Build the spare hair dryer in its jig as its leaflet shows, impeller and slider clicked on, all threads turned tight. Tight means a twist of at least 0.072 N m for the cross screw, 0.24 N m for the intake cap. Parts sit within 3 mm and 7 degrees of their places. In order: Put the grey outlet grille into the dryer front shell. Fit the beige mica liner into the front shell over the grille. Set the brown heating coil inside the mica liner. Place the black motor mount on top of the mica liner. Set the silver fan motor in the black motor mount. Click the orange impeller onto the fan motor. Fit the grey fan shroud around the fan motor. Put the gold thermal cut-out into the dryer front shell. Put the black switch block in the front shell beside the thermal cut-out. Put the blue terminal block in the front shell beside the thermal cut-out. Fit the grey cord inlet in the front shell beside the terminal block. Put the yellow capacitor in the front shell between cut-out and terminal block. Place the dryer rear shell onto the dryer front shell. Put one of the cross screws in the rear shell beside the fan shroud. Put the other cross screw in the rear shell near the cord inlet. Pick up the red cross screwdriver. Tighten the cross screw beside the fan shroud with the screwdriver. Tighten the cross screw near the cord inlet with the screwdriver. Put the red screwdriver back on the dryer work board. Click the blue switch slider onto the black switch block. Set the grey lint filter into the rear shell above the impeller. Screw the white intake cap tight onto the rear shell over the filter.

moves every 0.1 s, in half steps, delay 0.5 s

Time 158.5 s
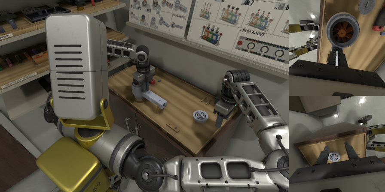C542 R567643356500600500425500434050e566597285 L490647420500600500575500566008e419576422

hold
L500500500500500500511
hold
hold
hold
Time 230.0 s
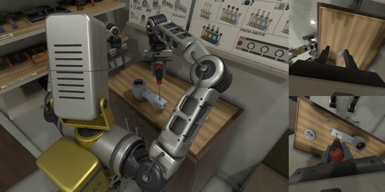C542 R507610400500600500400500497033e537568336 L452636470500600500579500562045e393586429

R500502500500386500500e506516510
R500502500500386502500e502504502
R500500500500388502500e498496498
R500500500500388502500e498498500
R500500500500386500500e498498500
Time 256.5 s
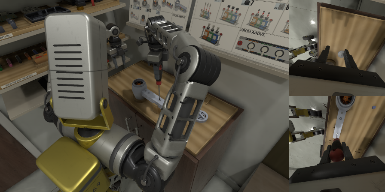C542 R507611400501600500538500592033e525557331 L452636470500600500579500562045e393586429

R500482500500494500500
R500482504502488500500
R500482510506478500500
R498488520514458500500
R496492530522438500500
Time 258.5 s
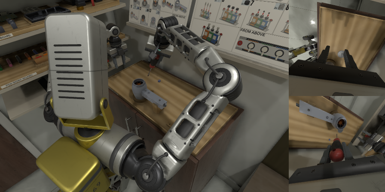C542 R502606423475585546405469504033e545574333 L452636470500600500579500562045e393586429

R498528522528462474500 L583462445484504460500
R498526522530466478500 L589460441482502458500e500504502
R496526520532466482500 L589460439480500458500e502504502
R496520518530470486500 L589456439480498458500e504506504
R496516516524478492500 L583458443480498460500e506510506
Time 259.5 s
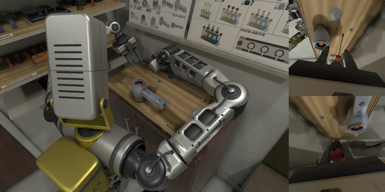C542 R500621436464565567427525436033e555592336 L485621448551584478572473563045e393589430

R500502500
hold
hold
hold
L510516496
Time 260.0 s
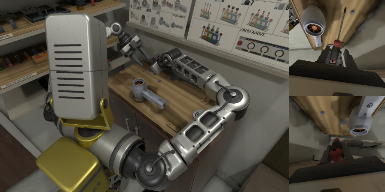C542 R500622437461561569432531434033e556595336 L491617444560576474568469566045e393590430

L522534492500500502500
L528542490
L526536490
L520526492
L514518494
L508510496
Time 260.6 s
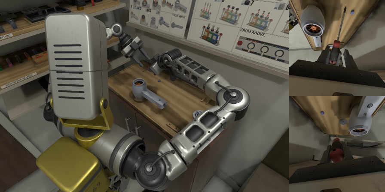C542 R500622437461561569431530434033e556595336 L494621443559576474568469566045e395591431

L504506498
hold
hold
L500500498500500500471
hold
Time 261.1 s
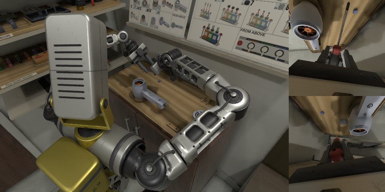C542 R500622437461561569431530434033e556595336 L499627441559577474568469566045e398593432

hold
R500500500500498500500
hold
hold
R498500500500500500519
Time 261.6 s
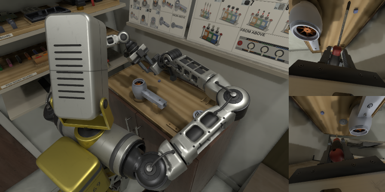C542 R500622437461561569431530434033e556595336 L499628441559577474569469566027e398593432

hold
R500500500
hold
R502498496
R510484484
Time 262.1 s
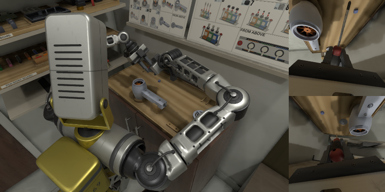C542 R500622437460561569432530434041e556595336 L499628441559577475568469566026e398593432

R520470468
R524462458e516482458
R526462456
R524464460
R520470466 L500502504500500502500
R510482482 L494520520504500510500e512492498
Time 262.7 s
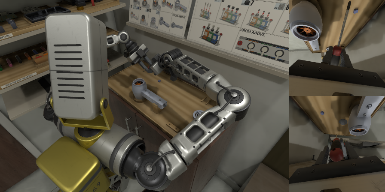C542 R501620434460561569432530434052e558594332 L499628441559577474568469566026e398593432

R502494494 L488542538510500520500
L483560556516498528500
L479572566518496536500
L477576570518496540500
L475576572518494540500
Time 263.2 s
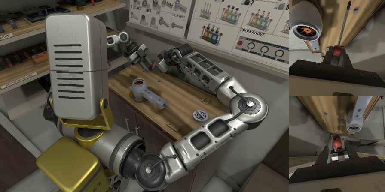C542 R507611424461561569432530434052e561591323 L499628441558577475569470566026e400593432

L475576572516492540500e572512495
L475574570514490540500
L481566558512492536500
L484558544508492528500
L490544528506494518500
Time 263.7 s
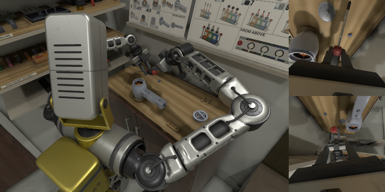C542 R507611424460561569432530434052e561591323 L493646458532594488575482564026e413594432

L494532514504498508500
L498518504
L500510502
L500504500
hold
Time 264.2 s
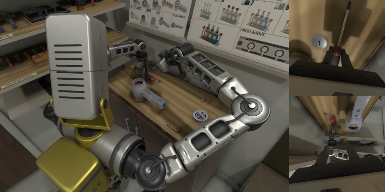C542 R507611424460561569432530434052e561591323 L488664473502600499573499569026e430602430

hold
hold
L500500500500500500519
hold
hold
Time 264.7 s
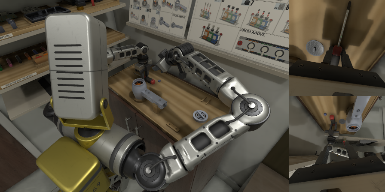C542 R507611424460561569432530434052e561591323 L488667474501600500572499569026e430603431

hold
R498500486496498496500 L500486500
R492502462490494490500 L500458500
R485504436482490484500 L498444496500502500500
R481506414474488478500 L494452490500506500500e490466494
R479506402470488474500 L486470476502516502484e472462498
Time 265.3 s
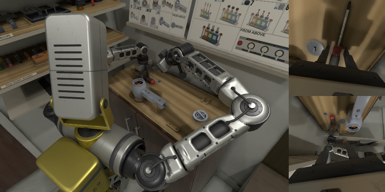C542 R507611424460561569432530434052e561591323 L488667474501600500572499569045e430603431

R479506396468488474500 L476486456504530502500
R479506396466490474500 L469496442504542504500
R481504396466490474500e482460484 L473498436506554504500
R481504396466492474500e478458486 L491498442508566504500
R481504394464494474500e476460490 L516498458510574504500
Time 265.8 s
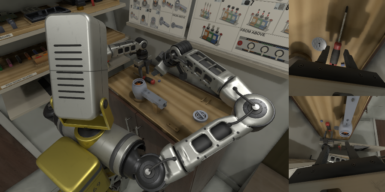C542 R504612409465575556441528424052e560586318 L487657472500600501575499566044e427596430

R481504396464494476500e476464494 L538498476510574502500
R483502400466496476500e474466496 L554498489508570500500
R485502412470498478500e476470498 L566500507508562500500
R487502432476498484500e480476500 L580500529508552500500
R492500458484500490500 L584502539506544498500
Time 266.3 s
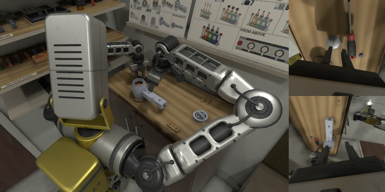C542 R499613381482594528453516413052e556576314 L482656458499600508597499524029e416589430

R498500480492500496500 L578504537504538498500
L558508529504528498500
R500500500 L536514516504516498500
L516516508502508498500
L504512504
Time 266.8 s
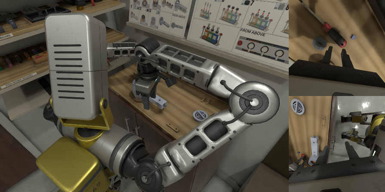C542 R495613359499600502457501410052e550569312 L499656460505599515594500467029e430594428

L502506502
hold
hold
hold
L496486496500502500500
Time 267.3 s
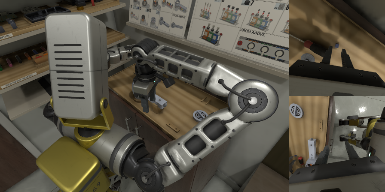C542 R495613357500600500457500410052e550569313 L510659465509598515586500450029e440601426

L490474492500506500500
L486474490500510500500
L484484488500514500500e474478506
L482492484500516500500
L482494484500516500500
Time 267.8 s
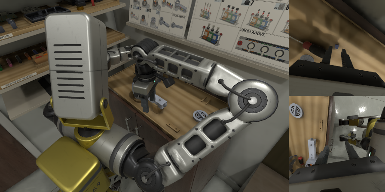C542 R495613358500600500457500410052e550569313 L510658465509598515586500449029e439600426

L482496484500514500500
L482498484500514500500
L482500482498516500500
L480500482498516500500
L480498484500516500500
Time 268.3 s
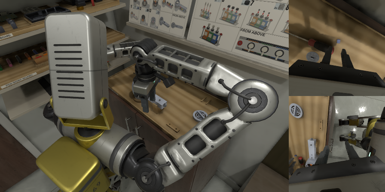C542 R495613357500600500457500410052e550569313 L505654461511598514579500439029e432595428

L480498484500516500500
L482500484500516500500
L482500484500516502500
L484500484500516502500
L486498488500518500500e482492500
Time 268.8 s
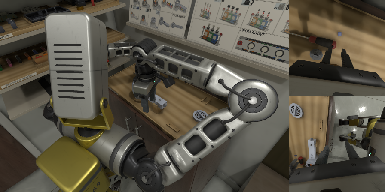C542 R495613358500600500457500410052e550569313 L500654457514598512570499428029e424594430

L492498492500520500500
L496498498498522500500
L498502500498522500500
L500502502500522500500
L502500500500524500500
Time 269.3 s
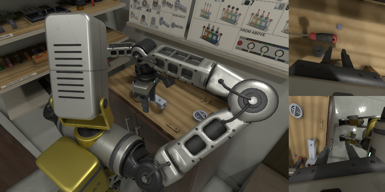C542 R495613358500600500457500410052e550569313 L496653453515598511558500418029e418592431

L502500500500524500500
L500500500500522500500
L500500502500522500500
L500500502500522500500
L500500500500522500500
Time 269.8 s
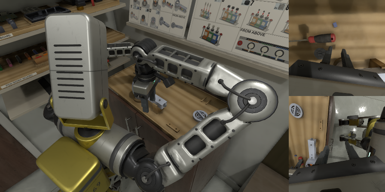C542 R495613357500600500457500410052e550569313 L495653452517598507539500408029e416594432

L500500500500522500500
L500500500500524500500
L500500500500524500500e502500500
L502500502500522500500
L506500506500520500500
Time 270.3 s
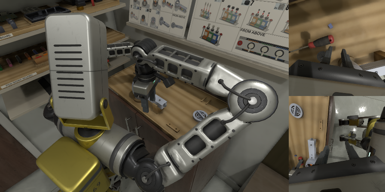C542 R495613358500600500457500410052e550569313 L496653452518598503519500402029e416596432

L510500510500520500500
L514500514500518500500
L518500514500516500500
L518502516500514500500
L520502518502514500500
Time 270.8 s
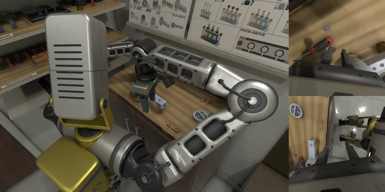C542 R495613357500600500457500410052e550569313 L496653453518598499498499400029e417597433

L520504518502516500500
L518502516500516500500
L518506516500514500500
L518510516500514500500
L518514516500514500500
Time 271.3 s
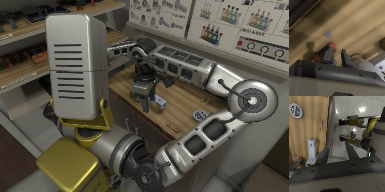C542 R495613358500600500457500410052e550569313 L500654457518598497483500401029e424600432

L516516516500512500500
L516514516502512500500
L516512516502514500500
L518512516502514498500
L516514514500512500500
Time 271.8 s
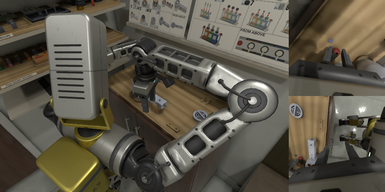C542 R495613357500600500457500410052e550569313 L505656461517598494469499405029e433604429

L510520508500508500500
L506522504
L500516504
hold
hold
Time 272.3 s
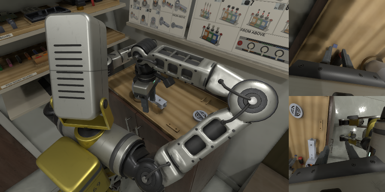C542 R495613358500600500457500410052e550569313 L510659466516598492458500409029e445609424

hold
L500502500
L500504500500502500500
L500504500
L502502500500500500500
hold
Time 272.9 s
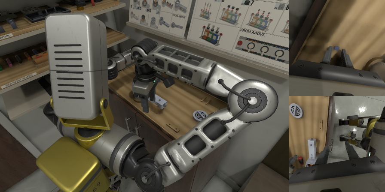C542 R495613358500600500457500410052e550569313 L510662466516598492456500410029e447611423

hold
L496486498500496500500
L494474496500492500500
L490476494500488500500
L490488490500484500500
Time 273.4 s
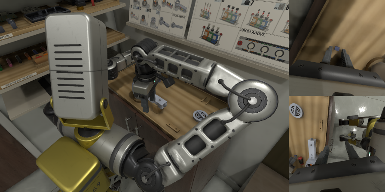C542 R495613358500600500457500410052e550569313 L510663466516598492456500410029e447611423

L488492490500482500500e462480518
L488490488500480500500e464476514
L488490488500480500500
L488490490500482500500
L488490490498482500500
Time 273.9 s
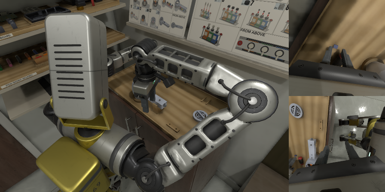C542 R495613357500600500457500410052e550569313 L509659465517598494464500407029e441608427

L488490488498482500500
L488494488500482500500
L488498490500480500500
L492500492500480500500
L494500494500480500500
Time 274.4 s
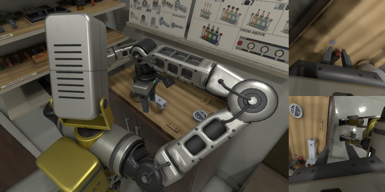C542 R495613358500600500457500410052e550569313 L506656462518598497481500402029e432603430

L498500496500478500500
L498500498500478500500
L500500500500478500500
L500500500500478500500e500486496
L500500498500478500500
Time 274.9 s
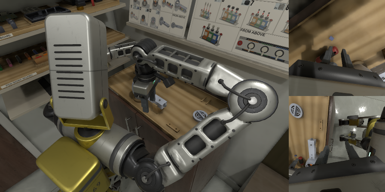C542 R495613358500600500457500410052e550569313 L503656459518598500499500400029e427601431

L500500498500476500500
L500500500498476500500
L500500500500478500500
L500500500500478500500
L500500500500478500500
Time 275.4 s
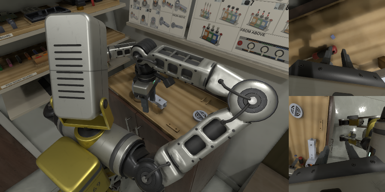C542 R495613357500600500457500410052e550569313 L503656459518598504520500402029e426598431

L500500498500478500500
L500500498500478500500
L500500500500478500500
L502500502500478500500
L506500504500478500500
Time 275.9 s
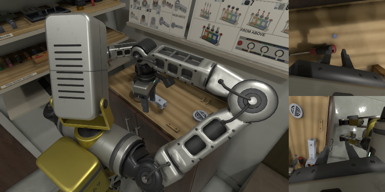C542 R495613358500600500457500410052e550569313 L503656459517598507541500409029e426597431

L508500508500478500500
L510500510500480500500
L510500510500480500500
L512502510500480500500
L512502510500480500500e526498490
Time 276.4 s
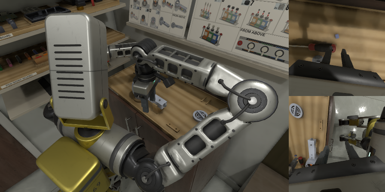C542 R495613358500600500457500410052e550569313 L503656459515598511559500419029e427597430

L512500510500480500500
L512498510500480500500
L512504510500480500500
L512508510500482500500
L510512508500486500500
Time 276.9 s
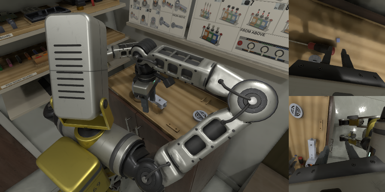C542 R495613358500600500457500410052e550569313 L506656462512598513573500432029e433597428

L506514506500488500500
L502514504
L502508502
hold
hold
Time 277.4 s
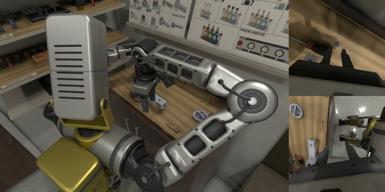C542 R495613358500600500457500410052e550569313 L510657464510598515584500445029e439599426

hold
L488482490500506500500
L474462478500512500492
L454444463502520498500
L437438449502528498500e406438513
L429430441500532500500
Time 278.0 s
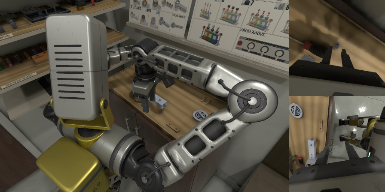C542 R495613358500600500457500410052e550569313 L510659465510598515585500448029e440600425

L427430439500532500500
L433440443500532500500
L439452451500530500500
L458472464498528500500
L476490480500532500500
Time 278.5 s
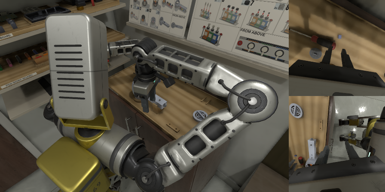C542 R495613358500600500457500410052e550569313 L499647456513598515575500434029e420587428

L490500494500548500500e480510504
L498502502500564498500e486518508
L502500506500570496500
L504500508500570496500
L514500516500554496500
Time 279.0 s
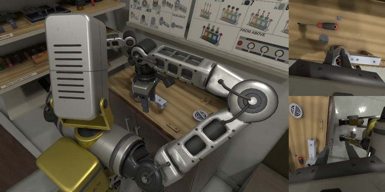C542 R495613357500600500457500410052e550569313 L484634443518598511554500416021e402584429

L528504526500536498500e528510504
L538518534500526498500e546508503
L544534540500522498500e556522507
L553556549500524498500e568536507
L559572553502526498500
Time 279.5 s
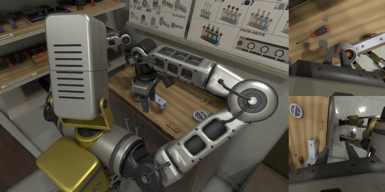C542 R495613358500600500457500410052e550569313 L484634444524597499499500400021e402590431

L555570549502524498500
L544556540502520498500
L532540528500514498500
L522528520500510498500
L518520518502508498500
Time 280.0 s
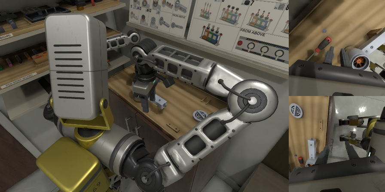C542 R495613358500600500457500410052e550569313 L496643455524597492474499403021e418597432

L518518518502508500500
L518514518500508500500
L516510514500508500500
L510508508
L506506504
